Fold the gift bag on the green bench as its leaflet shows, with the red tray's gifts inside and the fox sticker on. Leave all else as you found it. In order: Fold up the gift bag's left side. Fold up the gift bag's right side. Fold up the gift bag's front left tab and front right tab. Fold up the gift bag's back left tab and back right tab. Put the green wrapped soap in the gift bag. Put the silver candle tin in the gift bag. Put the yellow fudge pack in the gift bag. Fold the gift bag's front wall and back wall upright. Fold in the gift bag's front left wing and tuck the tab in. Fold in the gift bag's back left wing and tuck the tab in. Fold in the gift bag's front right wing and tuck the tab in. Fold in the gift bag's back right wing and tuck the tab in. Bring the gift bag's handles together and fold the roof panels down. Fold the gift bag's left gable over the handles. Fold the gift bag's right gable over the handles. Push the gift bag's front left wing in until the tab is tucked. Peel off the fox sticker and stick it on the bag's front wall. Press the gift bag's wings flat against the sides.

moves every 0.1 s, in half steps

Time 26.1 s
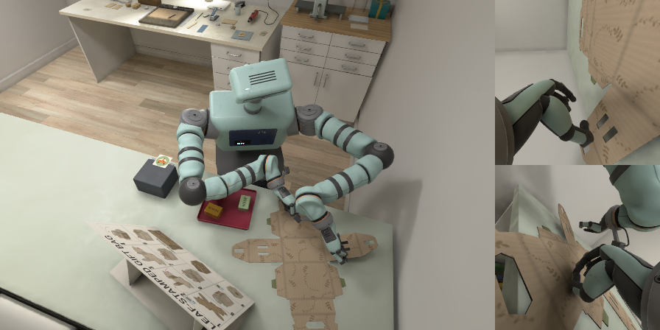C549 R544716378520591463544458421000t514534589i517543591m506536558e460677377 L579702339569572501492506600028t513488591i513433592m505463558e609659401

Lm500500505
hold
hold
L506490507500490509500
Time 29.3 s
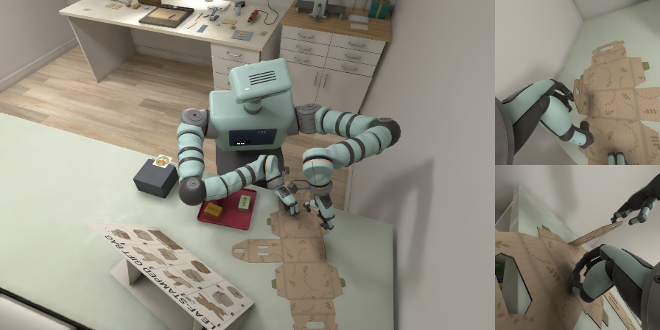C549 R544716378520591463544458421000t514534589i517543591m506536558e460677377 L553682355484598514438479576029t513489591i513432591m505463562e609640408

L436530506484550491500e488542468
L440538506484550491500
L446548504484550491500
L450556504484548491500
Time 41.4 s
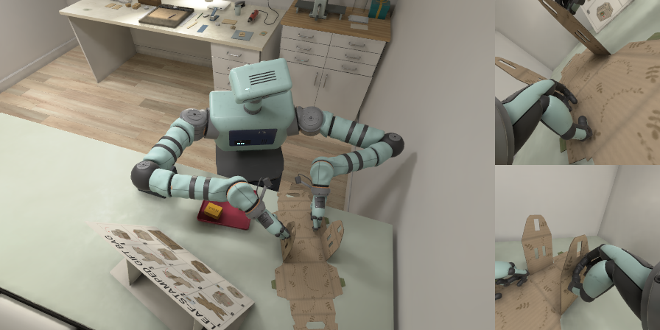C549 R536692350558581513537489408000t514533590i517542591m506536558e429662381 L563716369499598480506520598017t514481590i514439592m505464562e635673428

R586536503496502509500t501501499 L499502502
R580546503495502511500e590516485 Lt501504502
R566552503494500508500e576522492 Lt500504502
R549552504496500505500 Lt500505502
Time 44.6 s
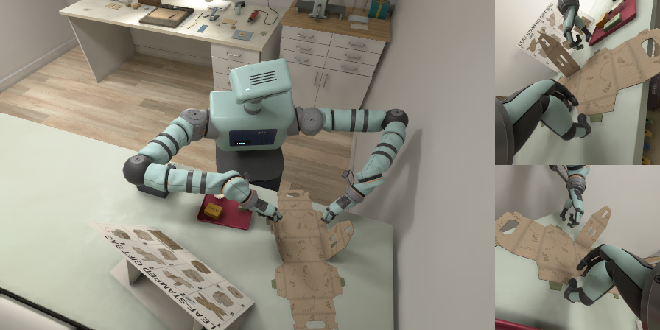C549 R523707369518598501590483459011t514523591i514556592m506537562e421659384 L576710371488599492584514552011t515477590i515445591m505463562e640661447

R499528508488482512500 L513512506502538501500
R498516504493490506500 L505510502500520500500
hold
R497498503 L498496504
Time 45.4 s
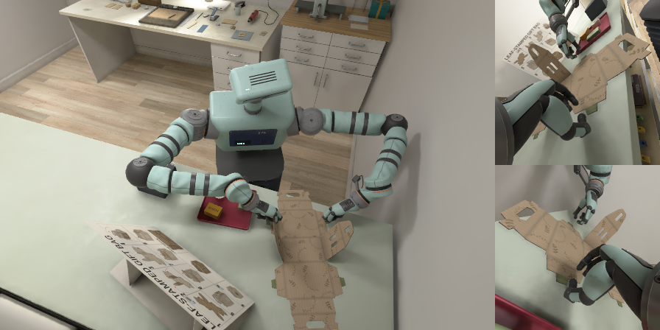C549 R523711370513599496594486468011t514523591i514556592m506537562e422660383 L578712371487599495592514537010t514477591i515444591m505463563e640664445

R497524501500498504500 L489520504502500495500
R497530501502498505500 L488526501503500493500
R499522502 L491520500
R501510503 L495508502
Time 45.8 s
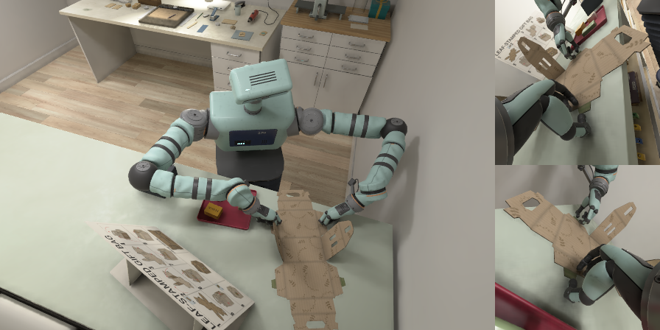C549 R523717370510599497595489469011t514523591i514556592m506537562e424663382 L577717371490599496592510537010t514477590i515444591m505463563e639666442

R503502503 L494500504
R504500502 L492500503
R505500502 L490498502
R505500502500500504500 L491498500502500496500t501500500
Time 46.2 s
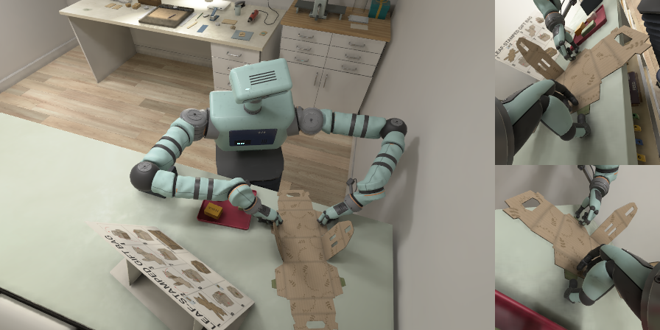C549 R524717370509600497595490469012t514522590i514556592m506537562e425664382 L576717372491600496592510537011t514477591i515444591m505463563e639667442

R502498501502500510500t501501500e521482496 L494498499504500491500
R502496501504500511500 L496496500504500491500
R504494502 L495492502502500495500
R504490502500500500500 L495490502500500500500
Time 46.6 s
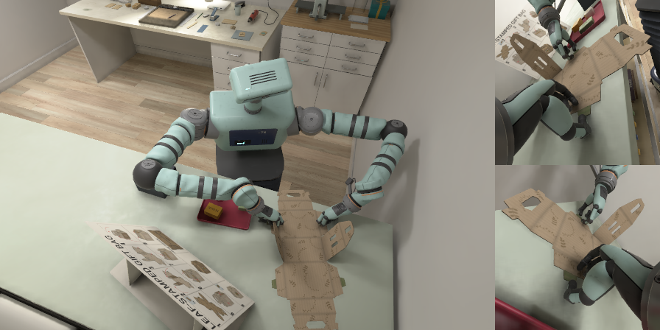C549 R525717370504600499595496469013t514521592i514556591m506537562e428660381 L575717371496600499593504537012t514478591i515444591m505463563e639667440

R501488503497500492500t501503499 L492488503497500507500
R503488503495500487500 L491488505495500511500
R506488505495500487500t502504498 L489488504495500511500t502497498
R509488504496500489500t502506497 L488490501496498509500
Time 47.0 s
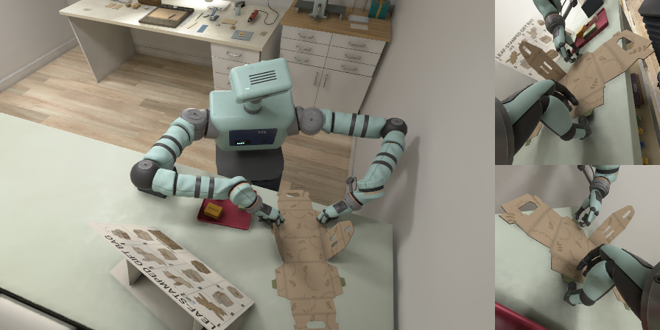C549 R525715370512599496594488470015t512519592i514556591m506537562e426662382 L574715372489599496592512536013t514479591i515444591m505463563e639666442

R512492503t503507496 L485494500t502496497
R514498502 L485500500t502496498
R515502500t503506498 L487502501499500502500
R513502501t502503500 L488502501t501499501
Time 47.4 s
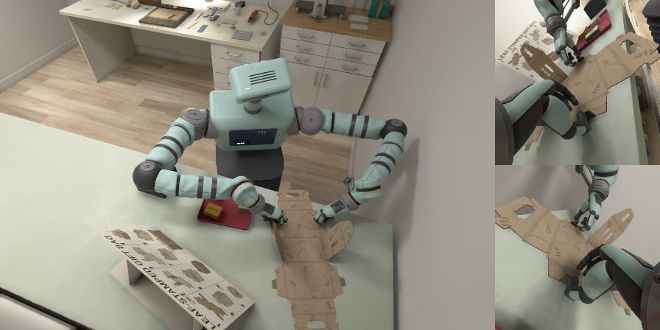C549 R528715370513599496594487470008t515526588i514556591m506537562e428662381 L571715371487599495592514537008t516475588i515444591m505463563e639667441

R507502503t501501500 L490502502
R503502503t501499500 L492502503t500501502
R501504503t500498501 L495504502t499502502
R501504503t500497502 L495504502t499503502
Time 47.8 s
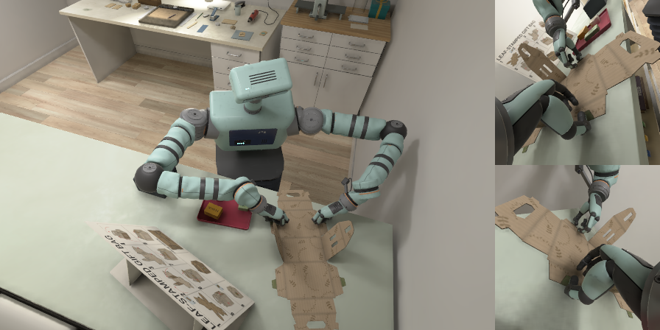C549 R530716370513599496594486470007t516527588i514556591m506537562e429663380 L570716371487599495592514537008t516475590i515444591m505463563e639668440

Rt499497503 L497502501
R499500502t499497502 Lt499503501
Rt499497502
Rt499497501
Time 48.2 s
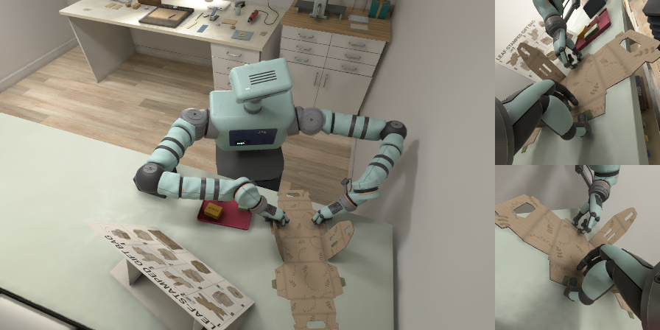C549 R530717370513599495594486470010t515524590i514556591m506537562e429664380 L570717371487599495592514537010t515477591i515444591m505463563e639668440

Rt499497501 Lt499502500
hold
R487488494500502500500t499498501 L511486500500496500500
R469470482500506500500 L536466498500490500500
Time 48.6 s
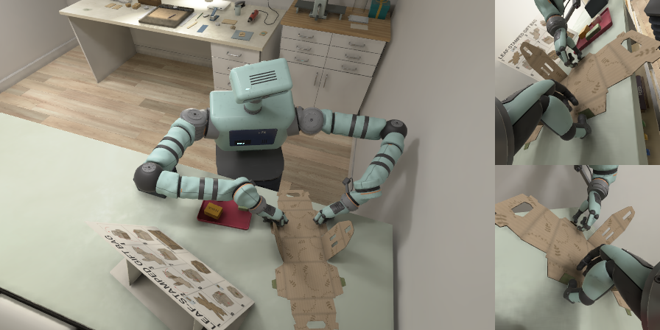C549 R528715368513599496594487468012t514522591i514556591m506537562e428663381 L573715371487599495591514539012t514478590i515444591m505463563e639667441

R453462464500512500500t499500500 L558456484500480500500t500499500
R437468441500516500500t500501499 L572464458500470500500
R439476420500520500500 L561476427500466500500
R459478405500522500500 L532488400500470500500e485528436
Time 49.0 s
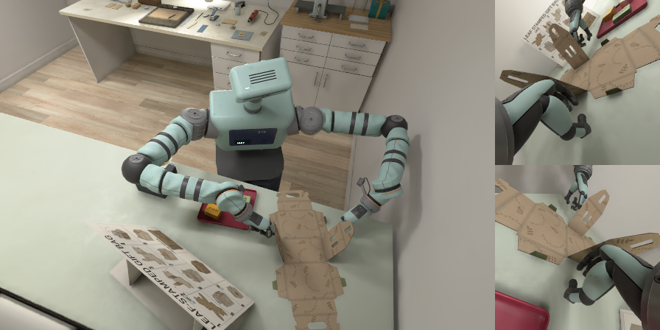C549 R516709354512599494589486456012t514522590i514556591m506537562e419659385 L586708359488599492580514558011t514477590i515444591m505463563e639664443

R485482397500518500500 L502498387501478498500e472532411
R508488394500514500500 L482500384499484497500
R522492396498512499500 L470500386
R532498398498508499500 L465502388
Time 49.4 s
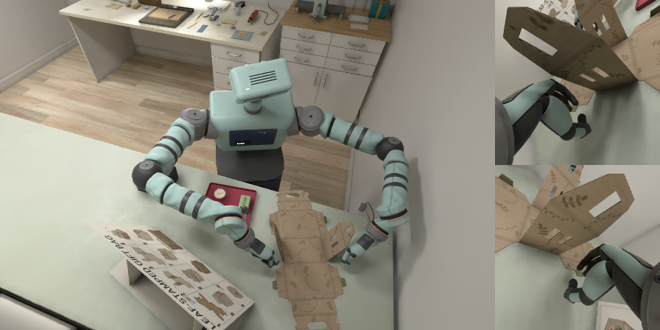C549 R518707329512599494584487447012t514522590i514556591m506537562e427661381 L583709333489599492575513565011t514477590i515444591m505463563e631671422

R532510409498504499500 L471506399496504498500
R526524428 L486512419496512498500
R516522455496502500500 L492510448498512499500
R507510484
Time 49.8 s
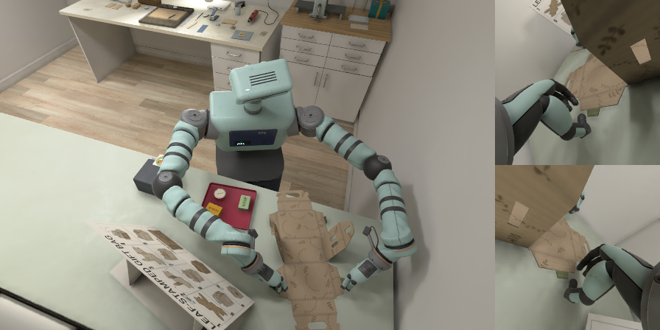C549 R523712315511599493583487446012t514522590i514556591m506537562e441668377 L580712317488599493579514560011t514477590i515444591m505463563e616677405

L496496500
hold
hold
hold
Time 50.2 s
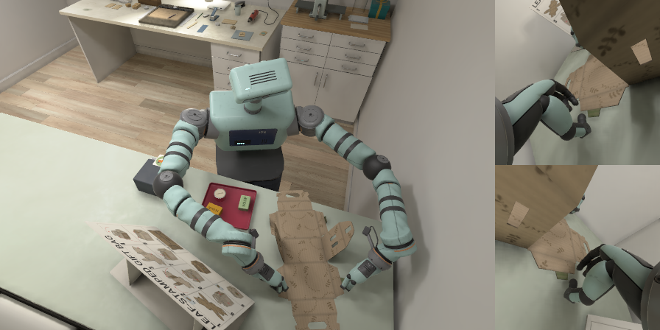C549 R523711315511599492583486446012t514522590i514556591m506537562e442669377 L580712317489599492579514560011t514477590i515444591m505463563e616677405

hold
R499498502
hold
hold
hold
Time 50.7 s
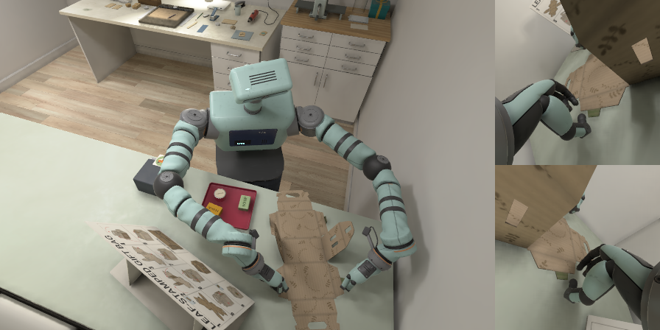C549 R523712315511599492583486446012t514522590i514556591m506537562e442669377 L580712317489599492579514560011t514477590i515444591m505463563e616677405

R502514501504498502500 L498514504502500496500
R507528499505498504500 L499528502502498495500
R506526501 L499526502502498496500
R501516503 L497514503
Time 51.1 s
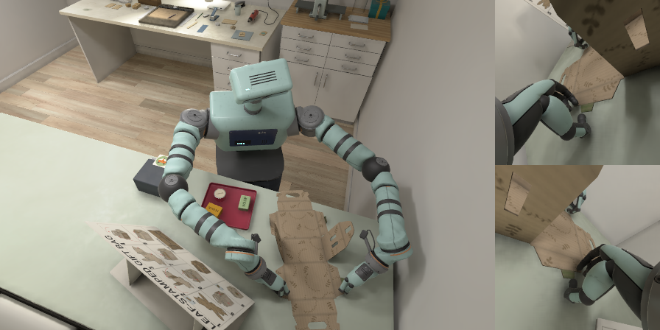C549 R525717314509599495584489446012t514522590i514556591m506537562e445672377 L580717317491599494579511561011t514477590i515444591m505463563e615679404

R503504503 L492504503499500497500
R505498504e516500498 L492498503
R505498504 L492498503500500500500
R504498502501500503500t501501501 L492498503
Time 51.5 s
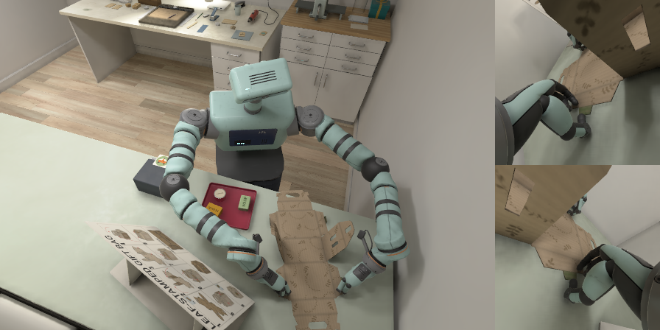C549 R526717315509599495584490446012t514522590i514556591m506537562e446671377 L579718317492599493579510561011t514477590i515444591m505463563e615679404

R504498502504500506500 L493496501504500495500
R503496503507500510500 L494496499507500490500t501499500
R501494503 L493492501506500492500t502499500
R501492503501500503500 L494490504
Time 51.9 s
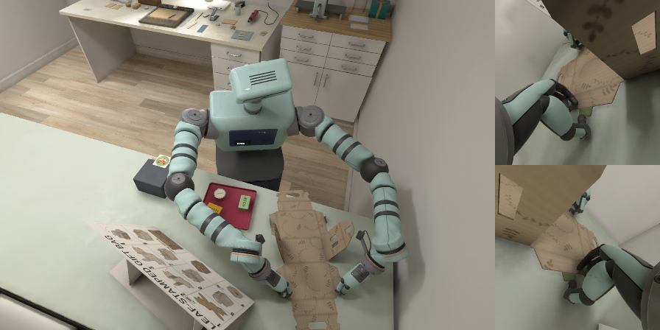C549 R526717314504600498584496446013t514521592i514556591m506537562e450670377 L578717317497600498579504561012t513478591i515444591m505463563e613677402

R502488505497500497500t501503499 L494488504497500503500t502498499
R504486506493500490500 L492486503492500507500
R504488506492500488500t502504498 L489486504492500512500t502497499
R506490505494500489500 L488488503492500512500
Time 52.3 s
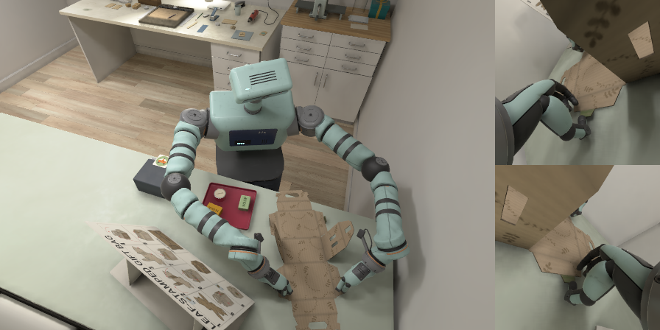C549 R527715314510599494584488447014t512520592i514556591m506537562e447670377 L578715317491599493579511560013t513479592i515444591m505463563e615678404

R511492505t504505497 L486490502t503496498
R514494504499500497500t504506497 L484496502t504496498
R514500502 L485500500t504497499
R514502504t503503499 L487502501
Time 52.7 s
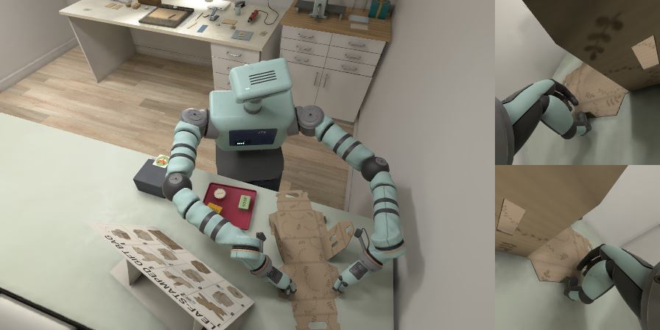C549 R530715315512599493584486447008t516526588i514556591m506537562e449671377 L575715317489599492579513560008t516475589i515444591m505463563e615679404

R509502504t501501500 L488502501
R505500502t500500501 L490502502t500501501e494500495
R503502503t500499502 L492502503t499501501e495500498
R500502504t499498502 L495500502
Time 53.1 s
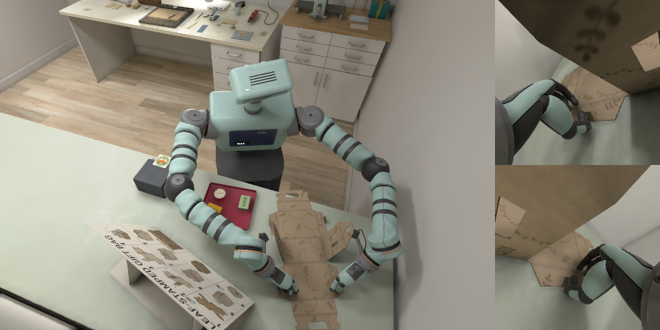C549 R531716315512599493584486447008t516526589i514556591m506537562e450671377 L573716317489599492579513560008t517475589i515444591m505463563e615678404

R500502504t499497502 L497502503t498502501
R498502504 L498502504t498503501
Rt498497501
Rt498497501 Lt499502501
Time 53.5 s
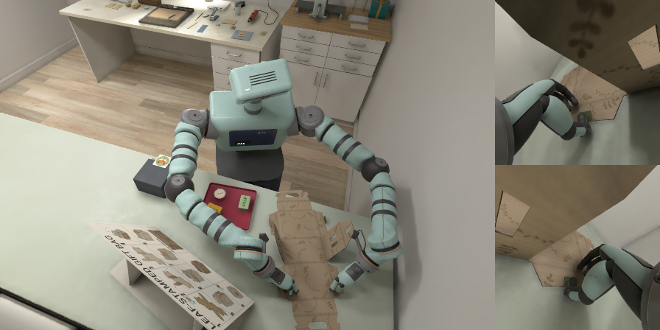C549 R531717315512599493584486447010t515524590i514556591m506537562e450672377 L573717317489599492579513560010t515477590i515444591m505463563e615679404

Lt499502501
hold
Rt499498501
Lt499501501
